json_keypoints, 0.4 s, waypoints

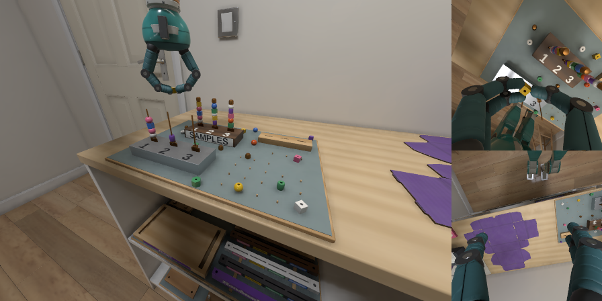R 370 -172 387, 0 0 -100, 0 100 0, 126, tips 0 -75 146, 12 74 147, -12 74 147. L 422 363 138, -3 3 -100, 70 -72 -4, 6, tips 0 14 129, 12 -11 130, -12 -8 130. Base. Head 34 29. Camera 178 51 193, 73 49 -48, 56 -83 0
{"right": {"points": [371.0, -171.6, 507.5, 370.4, -244.6, 387.4, 370.6, -98.5, 387.5], "thumb": [0.0, -74.9, 145.6], "index": [11.5, 73.7, 146.7], "middle": [-11.5, 73.7, 146.7]}, "left": {"points": [425.5, 359.2, 258.3, 431.4, 353.8, 137.8, 413.0, 372.8, 139.0], "thumb": [0.0, 13.8, 128.9], "index": [11.5, -11.3, 130.5], "middle": [-11.5, -8.3, 130.3]}, "base": [0.0, 0.0, 0.000], "head": [0.593, 0.504]}

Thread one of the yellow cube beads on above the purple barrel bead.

{"right": {"points": [371.1, -171.3, 507.6, 370.6, -244.4, 387.6, 370.8, -98.3, 387.6], "index": [11.5, 73.6, 146.8], "middle": [-11.5, 73.6, 146.8]}, "left": {"points": [371.4, 321.3, 257.9, 376.2, 317.0, 137.4, 356.0, 330.5, 138.6], "thumb": [0.0, 13.5, 128.2], "index": [11.5, -9.9, 129.8]}, "base": [0.1, 0.0, 0.000]}
